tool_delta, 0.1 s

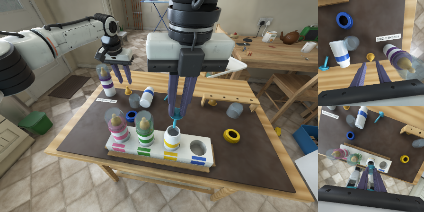R 45 227 208, -1 100 0, 100 1 1, 17. L -170 361 531, 4 98 19, -99 1 16, 36. Base. Head 0 46. Camera 1309, 0 72 70, 100 0 0

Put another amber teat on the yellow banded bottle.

R500499521499501500492 L504499520499500500500 B500500500
